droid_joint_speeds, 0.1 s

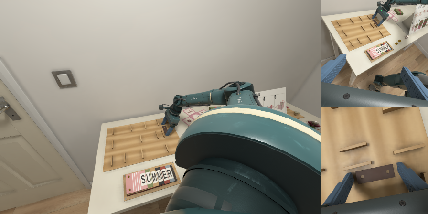R joints 35 82 -65 75 -64 52 -75, 398 -529 15, 24 31 -92, 78 -62 0, 88. L joints 48 35 -25 130 -85 87 0, 345 50 337, 4 -79 -61, -98 -15 14, 110. Torso joints 449. Base. Camera 83 -69 570, 50 -65 -57, -79 -61 0

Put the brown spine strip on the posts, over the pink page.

[-0.01, 0.02, 0.00, 0.03, 0.00, -0.01, 0.01, 0.38, -0.01, 0.01, 0.02, 0.02, 0.01, 0.00, 0.00, 0.00, 0.000, 0.000, 0.000, 0.00]
